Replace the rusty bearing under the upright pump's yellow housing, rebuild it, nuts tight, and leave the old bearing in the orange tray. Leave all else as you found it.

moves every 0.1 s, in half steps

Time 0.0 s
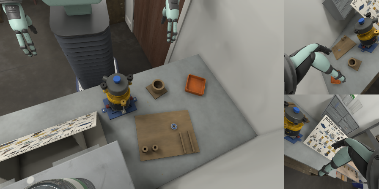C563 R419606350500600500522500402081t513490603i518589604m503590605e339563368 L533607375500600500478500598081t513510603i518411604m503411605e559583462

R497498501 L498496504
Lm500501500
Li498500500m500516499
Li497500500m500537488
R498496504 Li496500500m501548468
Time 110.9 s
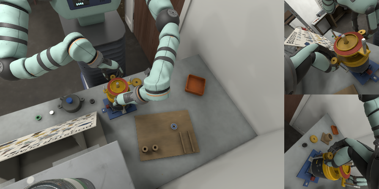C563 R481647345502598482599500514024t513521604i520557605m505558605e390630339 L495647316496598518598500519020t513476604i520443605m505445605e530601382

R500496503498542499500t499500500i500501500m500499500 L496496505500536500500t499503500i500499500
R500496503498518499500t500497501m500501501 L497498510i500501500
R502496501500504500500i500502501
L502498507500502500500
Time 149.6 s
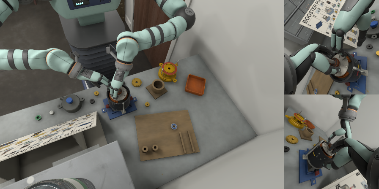C563 R471652336537592488588461472040t513513604i520565605m505566605e362608339 L487651331501600500528500596039t512486605i521434606m505435605e553609398

L500500503
hold
hold
hold
hold
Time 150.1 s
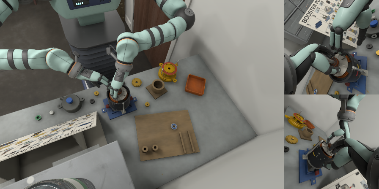C563 R471652336537592488587461472040t513513604i520565605m505566605e362608339 L487652331501600500528500596039t512486605i521434606m505435605e553610398

R503498502 L503496502
hold
R502496501
hold
hold
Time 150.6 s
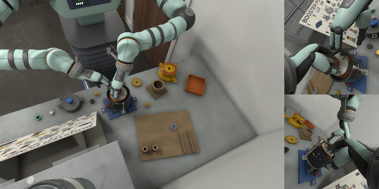C563 R472652336537592488588461472040t513513604i520565605m505566605e363608339 L488651331501600500528500596039t512486605i521434606m505435605e554610398

R514504498 Lt500496500i499505499m500503500
R526510495 Lt500491500i499510499m500509500
R521510496 L502498504t501496500i500503500m500503500
R507506500 Lt501486497i499507499m500507498
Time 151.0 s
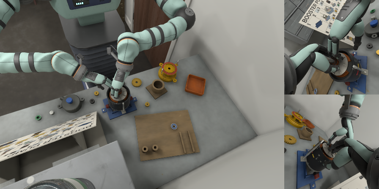C563 R476654335537592488588461472040t513513604i520565605m505566605e366610338 L488652331501600500528500596028t513481605i520440605m505440605e554610398

R500502503 Lt503475492i499511497m499510496
R500500503 Lt504467486i498517495m499515494
R500500503 Li498516495
Lt504468485i498519494m500516494
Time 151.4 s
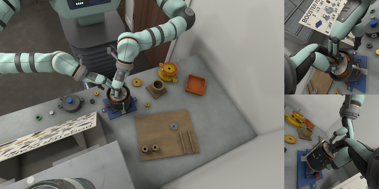C563 R475655335538592488587461472040t513513604i520565605m505566605e366611338 L488652331501600500528500596022t513477604i520442605m504442604e554610398

hold
Rm501500500
hold
hold
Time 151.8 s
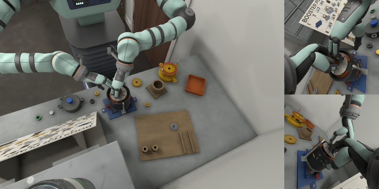C563 R475655335538592488587460472040t513513604i520565605m505565605e366611338 L488652331501600500528500596022t512477604i521443605m505443604e554610398

L499492502
L499488502t504469486i496516494m500514494
L499484502t504470487i496516495
L499480502t504471488m500513495
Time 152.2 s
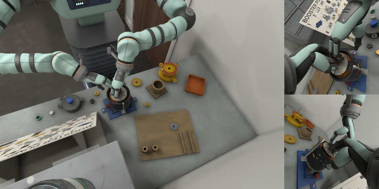C563 R475655335538592488587460472040t513513604i520565605m506565605e366611338 L488651331501600500528500596022t512477604i520442605m505443605e554609398

L498476503i498516495
L498472503499500502500t504472489i498516495
Rm500502500 L499470504t504473489i498515495m499513495
Rm500503500 L500464503t504474490m499512495
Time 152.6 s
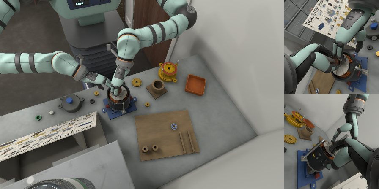C563 R475655335538592488587460472039t513513604i520565605m505564605e366611338 L488647331500600500528500596022t512477604i520442605m505442605e554607398

L499472502i498514495
hold
Lt504473489i498515495m500512495
Lt504471488m500513495
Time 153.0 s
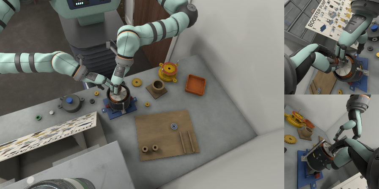C563 R475655335538592488587460472040t513513604i520565605m505566605e366611338 L488644331500600500528500596022t512478604i520443605m504443605e554605397

Lt505469486i498516494m500514494
Li498517494e501480496
Le503450492
Lt505468486e502434491
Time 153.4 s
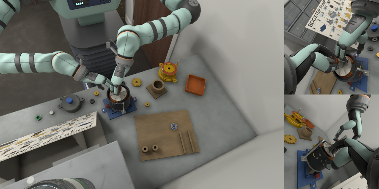C563 R475655335538592488587460471040t513513604i520565605m505566605e366611338 L488644331500600500528500596022t512477604i520443605m504443604e555600397

Le499432492
Re506490495 L500496503e496454495
Lt505469486e497482498
hold
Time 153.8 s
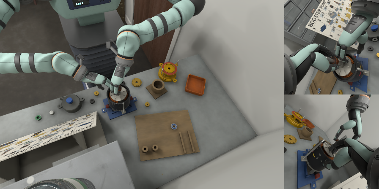C563 R475655335538592488587460471040t513513604i520565605m505566605e366610337 L488644331500600500528500596022t512477604i520443605m504443604e555590396

Rm501501501
hold
L499494502t504472488i498515495m501512495
L499476502t504476491i498513496m501510496
L500454503t503479493i498511497m501509497
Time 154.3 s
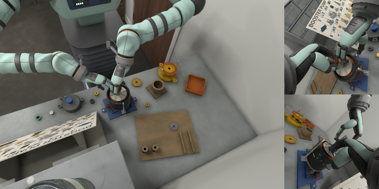C563 R475655335538592488587460471040t513513604i520565605m506566606e366610337 L488642331500600500528500596022t512478604i521443605m505443604e555589396

Rm500500499 L499440504t503481494i498510497m500508497
L500436503t502482495m500507498
Rm499499499 L512448507500494500500t502483495i498509498
R499494502499498502500 L529464512500486500500t502484495m500506498
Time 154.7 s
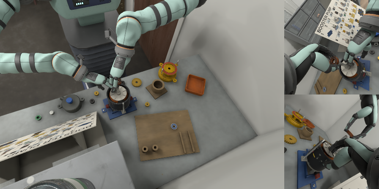C563 R475655335537592488587461472040t513513604i520565605m506566605e367610337 L489631331500600500526500596023t513478604i520443605m506443605e556581397

R499478502500494503500 L555488520500478500500
R499460502502490504500 L578514527500474500500t502485496
R495454504501482508500 L588532530500470500500t501486496
R489454501500474513500 L590538531501470498500m500506498
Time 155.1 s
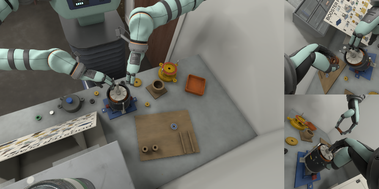C563 R475649335535593492591464479040t513513604i520565605m505566605e367599335 L504633336500600499507501600023t514478604i520442606m506442605e564580407

R480452500502468514500 L590540531501470498500i499509497
R473452502503466515500 L586540529500468500500
R474458500501472511500 L572532525500474500500
R482466494498482509500 L554524522500480500500
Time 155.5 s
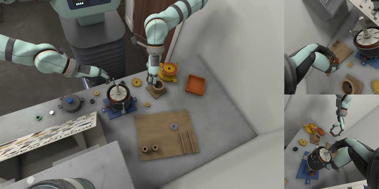C563 R469640335527596500596473501040t513513604i520565605m505566605e371569336 L522642342500600500485500599023t514478604i521442605m506442605e571584418

R484472495498486509500 L547520518501482498500
R479476501501480508500 L548520517501482498500
R473474499501478508500 L564528522500478500500e513504533
R473474502500478510500 L580536527500472500500
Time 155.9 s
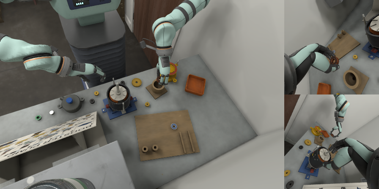C563 R465634334520598503597480515040t513513604i520565605m505566605e366572338 L535648346500600500470500595023t514478604i521442605m506442605e575585425

R475480503498478509500 L588540530500468500500
R478490503500480507500 L590540531500468500500
R479504501500484507500 L588540530498468499500
R480516500497484508500 L588538530500468497500
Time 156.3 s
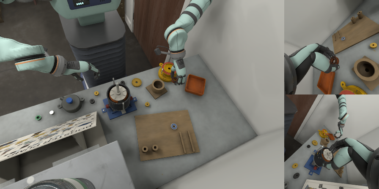C563 R459632334514599504595485529040t513513604i520565605m505566605e363574339 L555657352500600500448500585023t514478604i521442605m506442605e578588434

R484526501495480509500 L586538529501470498500
R489534501495476509500 L586540529500470500500
R493542502494472511500 L588540530500468500500
R496546502495470514500 L586540529500468500500e501510508
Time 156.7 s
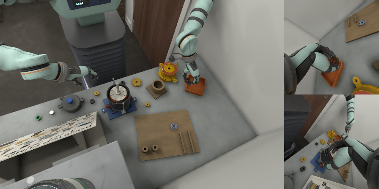C563 R457640334506600502588493546040t513513604i520565605m505566605e367578336 L575667359499600500429499570023t514478604i521442605m506442605e579591440

R499538502494474511500 L584540529500468497500
R499526502495482506500 L573542526500472497500
R498512503498490503500 L547540518500480500500
L521532509500488500500
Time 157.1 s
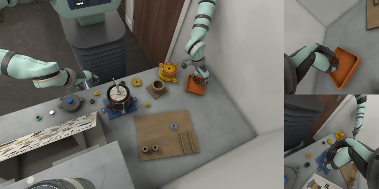C563 R456647334500600500581500559040t513513604i520565605m505566605e371581334 L590677364499600500416499554023t514478604i521442605m506442605e579595441

L505516504
hold
L497496500500500497500
Lt500486496i498508498
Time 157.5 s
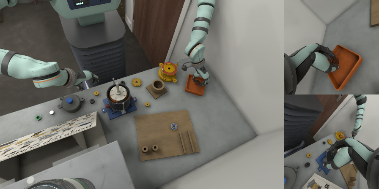C563 R456647334500600500581500559040t513513604i520565605m505566605e371581334 L591680364500600500415500553023t514478604i521442605m506442605e579597441

hold
hold
hold
R496498502 L497494500
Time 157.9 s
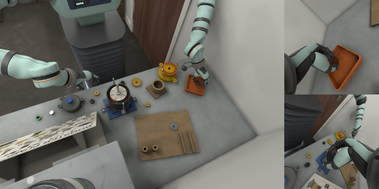C563 R456647334500600500581500559040t513513604i520565605m505566605e371581334 L591680364500600500415500553023t513478604i520442605m506442605e579597440

R494498501 L494494501
hold
hold
L499500502
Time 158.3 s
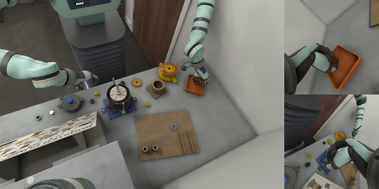C563 R456647334500600500581500559040t513513604i520565605m505566605e371581334 L591679364501600500415500553023t513478604i520442605m506442605e579597440

L498512499
L497526498
L497530498
L497526500
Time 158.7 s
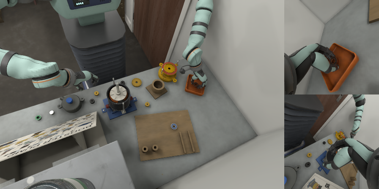C563 R456647334500600500581500559040t513513604i520565605m505566605e371581334 L591686363500600500415500553023t513478604i520442605m506442605e578600439

L499514502
hold
hold
hold
L499500502t501490498i499506499m500505499
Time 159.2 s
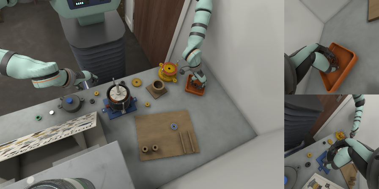C563 R456647334500600500581500559040t513513604i520565605m505566605e371581334 L591686363500600500415500553023t513478604i520442605m506442605e578601438

L499498502t500497500i500502500m500502500
Lt500501500i500499500m500499500
L498494503t500501500i500499500
L498474503t500502500i500498500m500498500
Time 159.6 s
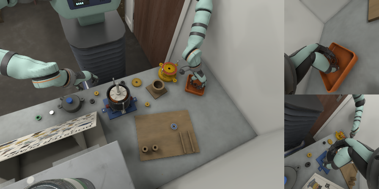C563 R456647334500600500581500559040t513513604i520565605m505566605e371581334 L590685363500600500415500553027t513480604i520440605m506441605e578601438

L497452500500502500500t500502500i500498500m500497500
L491448488500510500500t500506500i500494500m500494500
L481456473500518500500t500509500i500492500m500491500
L466466449500526500500e494488468
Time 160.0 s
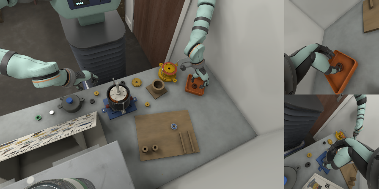C563 R456647334500600500581500559040t513513604i520565605m505566605e371581334 L588676359500600500421500561040t512487604i520434605m506434605e578596439

L455476430500534500500
L454478422500536500500
L451480422499536502500
L450480424499536502500
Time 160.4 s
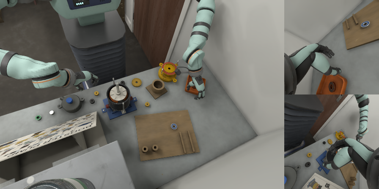C563 R456647334500600500581500559040t513513604i520565605m505566605e371581334 L577672341500600500440500580046t512490604i520432605m506431605e576596429

L450480424500538500500
L450482424498538499500
L453484423498536499500
L453488423498536499500
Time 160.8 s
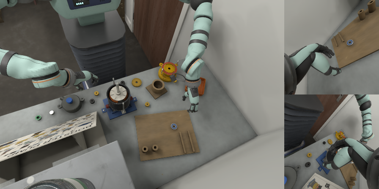C563 R456647334500600500581500559040t513513604i520565605m505566605e371581334 L567669323500600501465500594046t512490604i520432605m506431605e570598416

L450494424499536502500
L453502426499536502500
L459512435498534499500
L468524450498528499500
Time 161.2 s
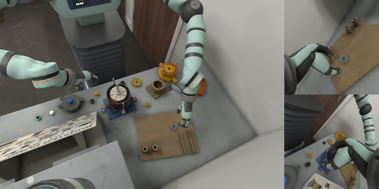C563 R456647334500600500581500559040t513513604i520565605m505566605e371581334 L557671307500600501491499600046t512490604i520432605m506431605e560603402

L477536464498524499500
L488542483498518499500
L495540496498512499500
L499522502498506499500
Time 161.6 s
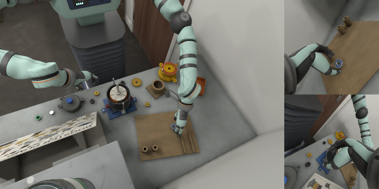C563 R456647334500600500581500559040t513513604i520565605m505566605e371581334 L555680303500600500503500600046t512490604i520432605m506431605e551612396

L499506504
hold
hold
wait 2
L498494506
